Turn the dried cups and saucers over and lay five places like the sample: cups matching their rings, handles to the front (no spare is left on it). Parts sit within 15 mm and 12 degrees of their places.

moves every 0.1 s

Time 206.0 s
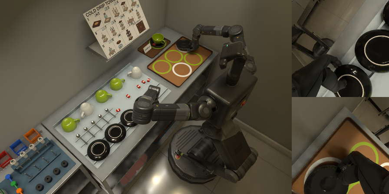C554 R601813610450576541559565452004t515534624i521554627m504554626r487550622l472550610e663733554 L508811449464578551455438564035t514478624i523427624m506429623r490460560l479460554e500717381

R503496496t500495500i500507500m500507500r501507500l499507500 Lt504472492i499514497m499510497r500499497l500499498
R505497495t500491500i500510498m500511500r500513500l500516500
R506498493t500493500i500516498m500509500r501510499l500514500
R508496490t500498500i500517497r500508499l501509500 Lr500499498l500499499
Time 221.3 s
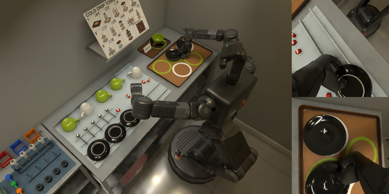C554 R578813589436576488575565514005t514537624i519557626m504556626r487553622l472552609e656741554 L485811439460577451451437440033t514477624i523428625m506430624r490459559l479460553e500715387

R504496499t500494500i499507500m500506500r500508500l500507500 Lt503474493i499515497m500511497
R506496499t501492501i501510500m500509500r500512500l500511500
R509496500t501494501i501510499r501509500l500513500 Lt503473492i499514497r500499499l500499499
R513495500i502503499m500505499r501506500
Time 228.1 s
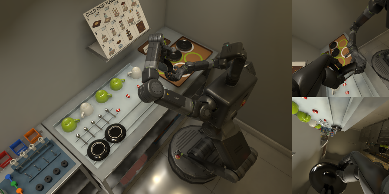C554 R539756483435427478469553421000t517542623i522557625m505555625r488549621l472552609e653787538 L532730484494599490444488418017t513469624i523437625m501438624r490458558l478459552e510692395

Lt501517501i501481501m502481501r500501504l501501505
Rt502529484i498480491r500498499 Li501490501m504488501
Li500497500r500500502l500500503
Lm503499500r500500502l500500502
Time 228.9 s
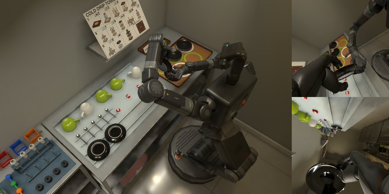C554 R539756483435427478469552421000t519542623i525557625m504554625r488549621l472552609e653787538 L532730484494599490444488418052t515487625i523420625m506420625r490460565l479460559e510692395

Rt499530484i495480491 Lr500500501
Ll500501501
Rt499528485
Rt498525487
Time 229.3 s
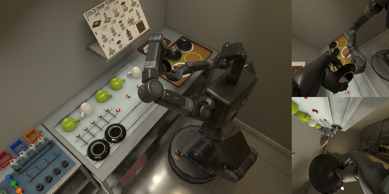C554 R539756483435427478469553421000t519546622i516559625m504553625r488547620l472552609e653787538 L532730484494599490444488418052t515487625i523419625m506420625r490460566l479461560e510692395

R503500500t496524487i504477490
R505502501 L502497499
R506504503501501500500t495524487 L502488500
R506505505504501500500 L503478501e503496505
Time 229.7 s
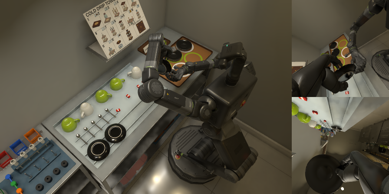C554 R540757484435428478468553421000t520545622i520559626m504553625r488547620l472552609e654787538 L532728484494599490444488418052t515487625i523419625m506419625r490460566l478461560e510691395

R506505510508502500500t493524487 L501477500e500500506
R505506516513503499500 L498483497499500501500e499502503
R504506520517504498500t492524487 L491495490
R504506523519504497500 L485507483498501502500
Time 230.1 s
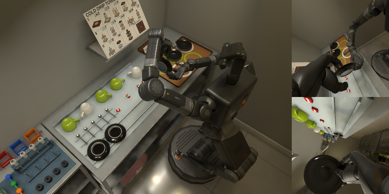C554 R542761490432434468467566433000t520545622i520559626m504554625r488547620l472552609e658779543 L530722483493599489444487418052t515487625i523419625m506420625r490460566l478461560e510692396

R504506522519504497500t491523487i499476489 L478520476497501502500
R504506522519505497500 L474528472497501503500
R504507522518505497500 L472532470497501503500
R505506523518504496500t490525487i497478490m501489494r500499500e509461512 L472532469497501503500
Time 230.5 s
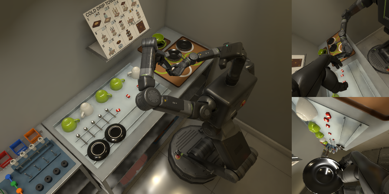C554 R543764499427447456466583456000t519544623i523558626m504554625r488547620l472552609e663765549 L520732471489598485443482420052t515487625i523419625m506420625r490460566l478461560e507699386

R505507524517504494500 L471533470496501503500
R505507526515505492500 L471533470496501503500
R506508527513505489500 L472533470496501503500
R506508528511505487500 L473532470497501503500
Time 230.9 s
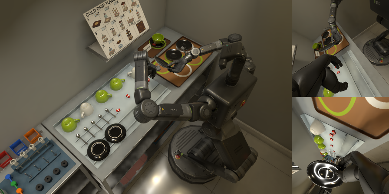C554 R545769510419466451474594478000t518542624i522556625m505554625r488547620l472552609e666748553 L507747458485597480443475422052t515487625i523419625m506420625r490460566l478461560e504708376

R506508530509506485500t491528485i497482492m500490495 L472532470497501503500
R506509530508506484500 L472532470496501503500
R506509531507507483500 L472532471496501503500
R506510531507507483500i503480491r500501500 L471533471497501503500
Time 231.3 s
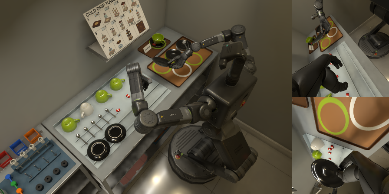C554 R547775523411492456495599491000t515542624i516557625m505554625r488546620l472552609e665730553 L495761446481595476443469424052t515487625i523419625m506420625r490460566l478461560e504717367

R506509531507507483500 L471533470497501503500
R506509530507506483500 L472532470496501503500
R505509530507506483500i497483492r500497499e482470493 L473531470496501503500
R505509531507507483500i496485493r501496498e482474493 L472532470496501503500
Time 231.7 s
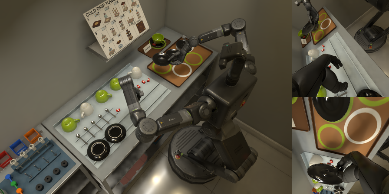C554 R548780537408519465520598501000t514540624i523555625m505555625r488549621l472552609e660717551 L483775433478593471443463426052t515487625i523419625m506420625r490460566l478461560e505724360

R505509530507507483500e484487496 L472533470497501503500
R506510530507507482500t497529485i499483492e484496498 L472533470497501503500
R505509530507506483500e482500499 L472532471497501504500
R504509529507506484500e479502499 L474530473497501504500
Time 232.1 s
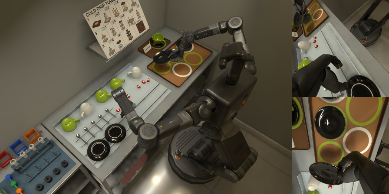C554 R550786550414545477544589508000t513541624i521556625m505554625r488548620l472552609e652713549 L470790420474591467444458429052t515487625i523419625m506420625r490460566l478461560e507730356

R504508523506505487500e482502499 L480523478497501503500
R503505515504504491500e488502499 L487515485
R502501507e494500499 L494506493499501501500
R502500502 L499501497e500499501
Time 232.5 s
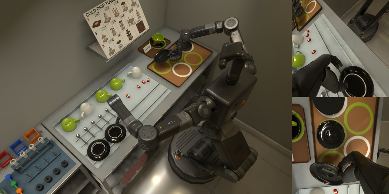C554 R551789558420558485557581510000t513541624i520556625m505554625r488548620l472552609e647714549 L463798412471589465444455431052t515487625i523419625m506420625r490460566l478461560e507732355

Le500496501
Rt498529485
hold
hold
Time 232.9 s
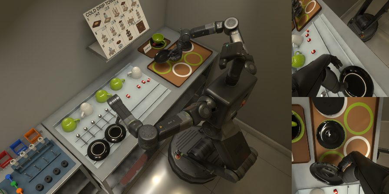C554 R551789558420558485557581510000t513541624i520556625m505554625r488548620l472552609e647714549 L463797412471589465444454431052t515487625i523419625m506420625r490460566l478461560e507731355

R502510496501500498500t499528486m500491495e497505501 L501511500
R502521493501500496500t498527487i500484493e494513503 L501522499
R502527491501500495500t498526488m499491496e488516503 L501527498
R501525492501500495500t498525488i499485493m499492496 L500524498e497496508
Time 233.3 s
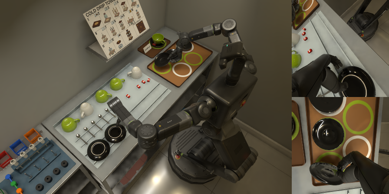C554 R551797555423562486561578511000t514540624i522556625m505554625r488548620l472552609e644718549 L463805412471589465444454431052t515487625i523419625m506420625r490460566l478461560e506731356

R502523493501500495500i498486494 L498519496e497493508
R501519494501500495500 L496509495500500501500t500498500i500503500m500502500
R502517496501500495500t498524489m501493497 L498505495499500501500t500495499i500502500l500500499
R500512498502500495500e488509499 L499503496498500502500t501489499i500505500m500505499r500500498l501499498
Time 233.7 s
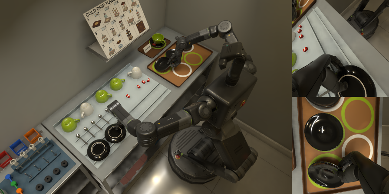C554 R552806553428568486567573513000t514541624i522556625m503554625r488548620l472552609e638721549 L462810411470588464444453432049t515485624i523421625m506421625r490460566l478461560e505729358

R500511499501500494500e487507498 L500504497497500502500t501480497i500509499m500509498r500500497l501500497
R499510499501500494500e486505497 L500504498496500503500t502471493i499514498m500513496l501499497
R499510499501500494500t499522490r500496498 L500504498495500504500t502471493r500500497
R499509499501500495500t499517493i498489496m501494497r500497498 L500503498495500504500t502475495i499509499m500510498r500500497l501500498
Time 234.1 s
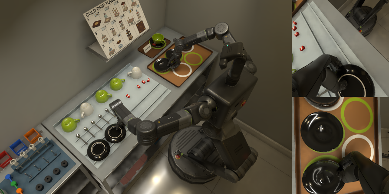C554 R552811553434574488573567514000t514542623i522557625m503555626r488550621l472552609e633723548 L461811410465584458447446435041t515481624i523425625m507425624r490460563l479460556e505728360

R500505500t499505498i499496499m500498499r500498499 L501503498494500505500i499509499l500500498
Rt500499500i500500499m500500499r501500500l500501500 L501503498493500505500t503477495m499509498r500500497l500500498
R501498500500500499500t500498500i501500499m500501499r500501500l500502500 Lt503477494i499509498l500500498
R503497499t500497500i501500499m500501499r500501500l500503500 Lt503473492i499515497m499512497r500499497l500499498
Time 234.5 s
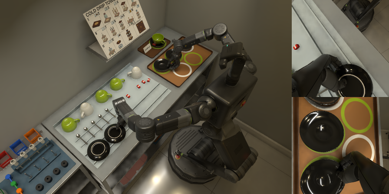C554 R552813553436576488575565514003t514540624i522559626m503557626r488551621l472553609e631724547 L461811410460577451451437440033t515477624i523428625m506429624r490460559l479460554e504726363

R503496499t499497500i500501500m500502500r500502500l500503500 L501503497t503473492l500499498
R505497499t500493500i500504500m500506500r500507500l500506500e508503503 Lr500499498
R507497499t500491501i499508500m500508500r501508499l500509500e510504504
R510498498t501492501i499508499r500508500e512502504 Lr500499499l500499499
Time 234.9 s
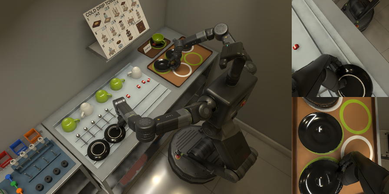C554 R554812553437576488575565514015t514533624i522565626m503562625r488556621l472560609e634725548 L461811410459577451451436440032t514477624i523429625m506431625r490459557l478459552e504726363

R513495497r500509501l500508500e514499504
R516492497500500501500i499500500e518495504
R516481497500500503500i500496500 Lr499499499
R514470497499500505500t501497500i500499500m501503500r499505500l500504500
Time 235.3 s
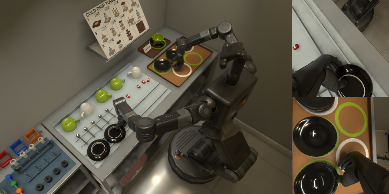C554 R559808552435575488574566514022t514529624i521567625m503565625r488565622l472567609e641723550 L461811410459577451451436440032t514477624i523429625m506431625r490458556l478458551e504726363

R507466495497500508500t501495500i500502500m501505500r499505500l500505500
R501469492495500510500 L500501497
R492476489493500512500t500497500m500502500 L500495497
R485482486490500514500i500501500 L499489497
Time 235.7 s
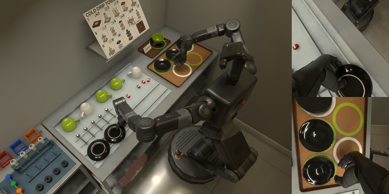C554 R559795549425564483564576509030t515524624i521569625m504570625r487570622l472572609e652720551 L461810410459577451451436440030t514476624i524429625m506432624r489458556l478458551e504726362

R482485484489500516500 L499484497501500499500
R482486484489500516500 L500482498
R483486485489500516500 L500478498t504474492i498516496m500509497r500499500
R483486484489500516500e505512502 L500474497
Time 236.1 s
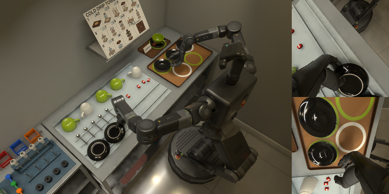C554 R551789541413543475546589495031t515524624i521570625m504570625r487570622l472572609e656725553 L460804408460577451451436440018t515468622i523433624m506437623r489457556l478458551e505726360

R483487483489500516500 L499467497t503479493i498515496m500508498
R484487482490500516500 L499462497t503479493i499514496m500507498
R486489481489500516500 L501459498i499512497m500507498e504498494
R487489480489500517500 L504457502501500499500t501483493m500509497e503495497
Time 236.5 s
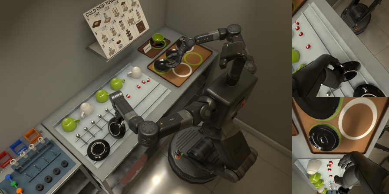C554 R543783534406518470524595480031t515524624i521570625m504570625r487570622l472572609e658732553 L459789407460578452451437440005t516461622i523441623m506441623r490457556l478458551e507724356

R490491478489500517500 L511460511502500498500t501483493i499510497m499509497e501493501
R491490476490500516500 L518464519503501497500i499511497m499509497e500488505
R492492473489500516500 L527469528504502496500t500485494m499509497
R493493472489500516500 L532472534505502495500t500484493
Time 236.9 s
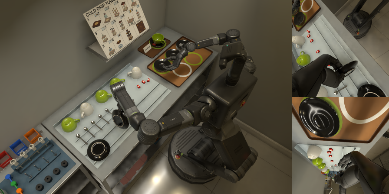C554 R538778523405491469502594465031t515524624i521570625m504570625r487570622l472572609e659743554 L466774415463582456447442438001t516459622i523443624m506443623r490457556l478458551e508720358

R495494471489500516500 L535474537505502494500t500482493i498511496m500510496
R497494469490499516500 L536475538506502494500
R499495467490500516500 L536476537506502494500
R500496466489500516500 L536476537506502494500t500481492i499512495m499511495
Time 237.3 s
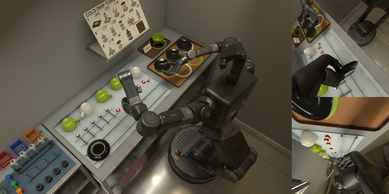C554 R537775511410465473482585450031t515524624i521570625m504570625r487570622l472572609e660759551 L480765431468588464441452435001t516459622i522443624m506444624r490457556l478458551e507712364

R501497464489500517500 L536475538506502494500
R502497463489500517500 L537475538506502494500
R502497463489500516500 L537476538506502494500
R502497463489500516500 L536476537506502494500
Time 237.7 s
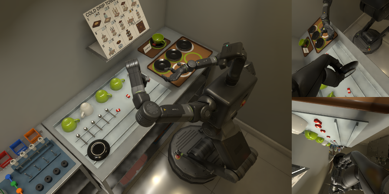C554 R537773496421442481464569438031t515524624i521570625m504570625r487570622l472572609e660785540 L495755448475593473435463434001t516459623i523444624m505444624r490457556l478458551e507703373

R502498462489500516500 L536475538506502494500
R502498465490500516500 L536475537506502494500e501488524
R502498472492500512500 L536476538507502494500
R502498481494500508500 L536476538507502494500
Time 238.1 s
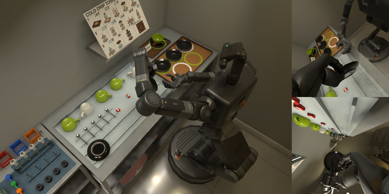C554 R538771482435425491451551429031t515524624i521570625m504570625r487570622l472572609e658808516 L510746465482597482430475433000t516459623i523444624m505444624r490457556l478458551e508697384

R501498491497500504500 L536476538506502494500e502491527
L535477537506502494500t499480491e498500528
L527482529505502496500e496506523
R501500500 L518487519503501497500e497505515
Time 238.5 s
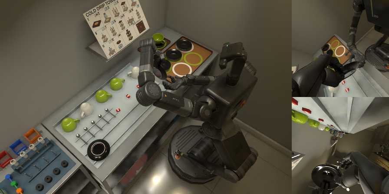C554 R538771480438422493450547427031t515524624i521570625m504570625r487570622l472572609e657811511 L523737480489599490427486433000t515459623i523444624m505444624r490457556l478458551e507696395

L509493508e499501507
L504496502501500499500e500499501
hold
hold
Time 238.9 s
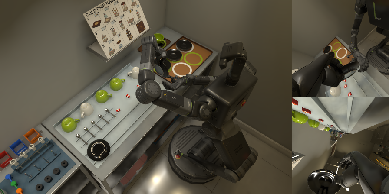C554 R538771480438422493450547427031t515524624i521570625m504570625r487570622l472572609e658810511 L525735482491599492426488434000t515459622i523444624m505444624r490457556l478458551e507696397

hold
L501499500
hold
hold
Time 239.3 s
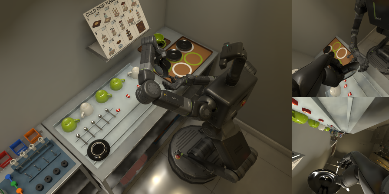C554 R538771480438422493450547427031t515524624i521570625m504570625r487570622l472572609e658811511 L525736482491599492426488434000t515459622i523444624m505444624r490457556l478458551e507696397

R495492503503500501500 Lt500478490i498513495m500513493
R490485505505500501500 Lt500475488i497514494m500514492
R488483504 L501498500t500474488i497515494m500515492
R491486501502500500500t500503500i500498500m500497500r500497500l500497500
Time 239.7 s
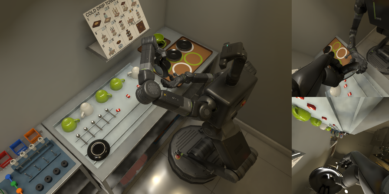C554 R535767481438422489449550430031t515524624i521570625m504570625r487570622l472572609e653807516 L525736482491599492426488434000t514459623i522444624m505444624r490457556l478458551e507696397

R492488498t500506500i500496500m500495500r500495500l500495500
R494488498500500500500i500496500m500495500l500495500 Lm500515491
R496492499t500505500i500496500m500495500r500495500l500495500
Rt500504500i500496500m500495500r500495500l500495500
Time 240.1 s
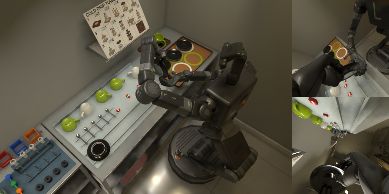C554 R531763481438422489449550430020t515530625i521565625m504564625r487565622l472567609e649805519 L525736482491599492426488434000t514459623i523444624m505444624r490457556l478458551e507696397

Rt500504500i500496500m500495500r500495500l501494500
Rt500504500i500496500m500495500r500495500l501494500
Rt500505500i500495500m500495500r500495500l500494500
Rt500505500i500495500m500495500r500495500l500495500
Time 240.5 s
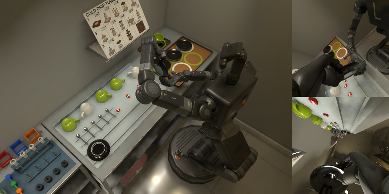C554 R531763481438422489449550430010t515534625i521560625m504558626r487558622l473559609e648805519 L525736482491599492426488434000t514459623i523444624m505444624r490457556l478458551e507696397

Rt500505500i500495500m500494500r500495500l500495500
Rt499505500i500495500m500499500r500495500l500495500
Rt499505500i500495500r500496500
Rt500502499i500499500m500498499r500495500l500496500
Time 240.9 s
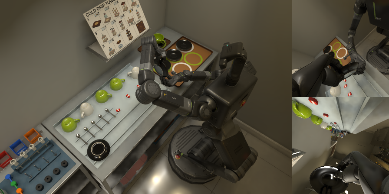C554 R531763481438422489449550430002t515539625i521556626m504556626r487553622l472553609e649805519 L525736482491599492426488433000t514459623i523444624m505445624r490457556l478458551e507696397

Rt502514494i500493497m500493497r501497499
Rt503527487i499486493m500490496r501495498 Lt500480491i498512495m500511494
Rt504535481i499482491m501490495r501494497 Lt500493497i500504498m500504498
Rt504533482r501495498 Lt500501500i500499500m500499500
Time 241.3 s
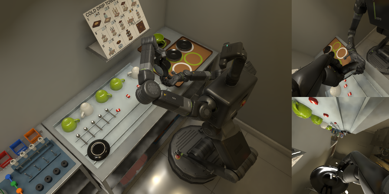C554 R531763481438422489449550430000t516540624i522555625m504554625r487551622l472551609e649805519 L525736482491599492426488433001t515460623i522444625m505445624r490457556l478458551e507696397

Lt500501500i500499500
Lt500501500i500498500m500498500
L502499500t500501500i500498500m500498500
Lt500507500i500494500m500494500r500501501l500501501
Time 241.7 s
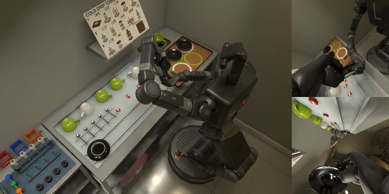C554 R531763481438422489449550430000t517540624i528553625m505554625r487551622l472551609e649805519 L525736482491599492426488433005t514462623i523442624m505442624r490457556l478458551e507696397

Lt500513501i500488501m500488501r500500503l500500503
R502498499i492483492r501494497 Lt501518501i501483501m501483501r500502506l500501504
Lt501518501i501483501m501483501r500501503l501503504
Lt500513500r500503504l501502504
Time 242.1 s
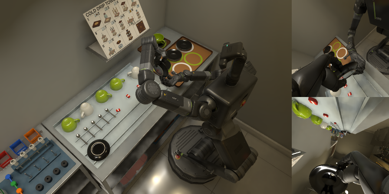C554 R532763481438422489449550430000t517541624i523556626m505554625r488549621l472551609e649805519 L525736482491599492426488434039t515479624i524425626m506425625r490459561l478460555e507696397

Rt503532484i496480490 Lt500507500r500501505l501501504
Lt500503500
Rt503530484i497478489r501498499 Lr500500502
Lr500500501
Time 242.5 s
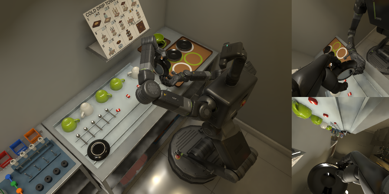C554 R532763481438422489449550430000t518542624i524556626m505553625r488548621l472551609e649805519 L525736482491599492426488434052t515487624i524420626m506420626r490460565l479461559e507696397

hold
hold
Rt502529484r499500500
hold
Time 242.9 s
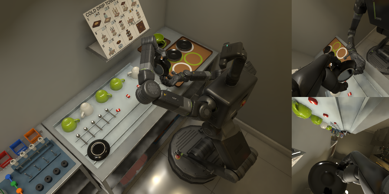C554 R532763480438422489449550430000t518543623i520557626m505553625r488547620l472551609e649805519 L525736482491599492426488434052t515487624i524420626m506420626r490460566l479461559e507696397

hold
Rt501529485m500491495r501499500
R503501500
R505503501r501498499
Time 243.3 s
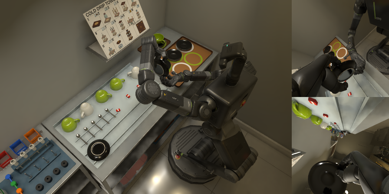C554 R532763481438422489449550430000t517542623i520557626m505553625r488548621l472551609e649805519 L525736482491599492426488434052t515487624i524419626m506420626r490460566l479461559e507696397

R507504503502500500500
R508504506504499500500 L502496499
R512505512508498499500 L503486500
R515505519512497498500 L503476501i500501499
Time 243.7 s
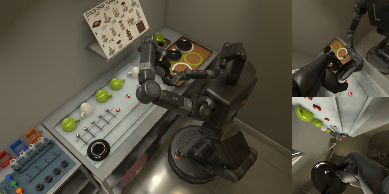C554 R535766484437425481452557434000t517542624i520557625m505553625r488547620l472551609e653803522 L525732482491599492426488433052t515487624i524419626m506420626r490460566l479461559e508696397

R518505524516497497500 L501476499e503496503
R519505527518497497500 L497483494499500501500e498504500
R519505528519496496500 L488496484499500502500e494509490
R519504528519496496500 L480508475498500502500
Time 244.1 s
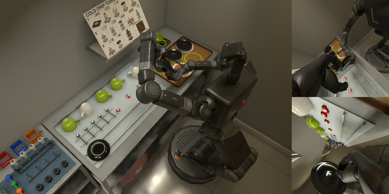C554 R543769495435436459458575449000t517542624i520557625m505553625r489547620l472551609e661792534 L522728478489599491427486434052t515487624i524420625m506420626r490460566l479461559e507696396

R519505527519496496500t500529485m500492497 L473518467498500502500
R519505527518496495500e517470520 L470524463498500503500
R520505529518495494500 L468527461497499503500
R521505530517495492500 L468527462497499503500
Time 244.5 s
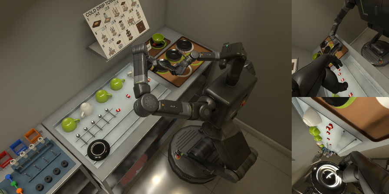C554 R551773507434455440467589468000t517542624i520557625m504553625r489547620l472551609e669779543 L509738463486598487428481434052t515487624i524420625m506420626r490460566l479461559e504704383

R522505531516495491500 L469527463497500503500
R522505532515495490500 L469527462497500503500
R523505532515495489500 L469527462497500503500
R522505532515496488500 L468526462497500504500
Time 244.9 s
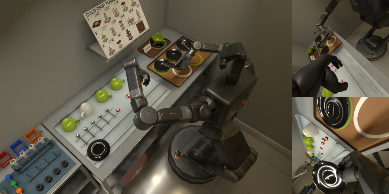C554 R560777520434480428484598488000t517542624i520557625m504553625r489547620l472551609e674768547 L495750446482597483429476434052t515487624i524420625m506420626r490460566l479461559e504713371

R523506532515496488500 L468527462497500504500
R523506531514495488500 L469527462497500503500
R523506531514495488500 L469527462497500503500
R522505531515495488500 L468527462497500503500
